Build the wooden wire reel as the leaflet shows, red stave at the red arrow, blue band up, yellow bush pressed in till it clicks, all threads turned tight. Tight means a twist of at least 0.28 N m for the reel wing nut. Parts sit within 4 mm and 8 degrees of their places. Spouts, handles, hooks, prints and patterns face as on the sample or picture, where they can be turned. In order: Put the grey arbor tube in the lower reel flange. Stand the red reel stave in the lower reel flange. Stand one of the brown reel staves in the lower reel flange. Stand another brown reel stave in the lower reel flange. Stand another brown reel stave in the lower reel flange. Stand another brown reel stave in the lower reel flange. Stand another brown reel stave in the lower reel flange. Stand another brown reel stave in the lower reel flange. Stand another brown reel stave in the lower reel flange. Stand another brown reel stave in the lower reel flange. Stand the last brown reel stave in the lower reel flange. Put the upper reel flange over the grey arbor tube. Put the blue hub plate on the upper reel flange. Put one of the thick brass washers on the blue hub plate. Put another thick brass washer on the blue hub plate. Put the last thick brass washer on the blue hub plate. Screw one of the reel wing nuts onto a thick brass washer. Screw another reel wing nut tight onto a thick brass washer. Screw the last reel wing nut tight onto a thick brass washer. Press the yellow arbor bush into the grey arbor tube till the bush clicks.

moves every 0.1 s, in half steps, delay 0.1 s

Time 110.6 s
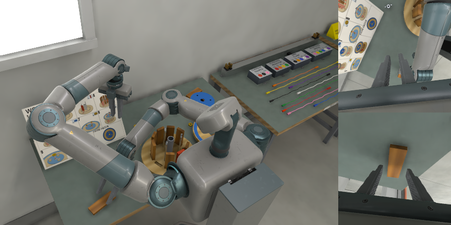C543 R452805420463585462572500431062e528735512 L464729478500600500595500467022e423666404

hold
hold
hold
R504514501
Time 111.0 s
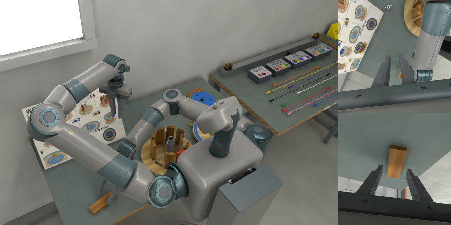C543 R453805420463585462572500431062e528735513 L465729478500600500595500467022e423666404

R506528502
R506540502
R504540501
R503530500
